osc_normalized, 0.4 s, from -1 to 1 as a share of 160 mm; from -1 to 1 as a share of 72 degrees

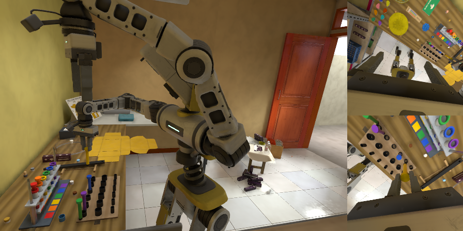R 358 -401 242, 0 -1 -100, 69 -72 0, 23. L 439 78 611, 0 0 -100, 0 -100 0, 110. Base. Camera 517 573 693, -55 -79 -27, -83 56 7

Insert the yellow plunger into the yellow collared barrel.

[0.513, 0.033, 0.214, 0.000, 0.000, 0.000, 0.77, 0.000, 0.000, 0.000, 0.000, 0.000, 0.000, -1.00, 0.000, 0.000, 0.000]
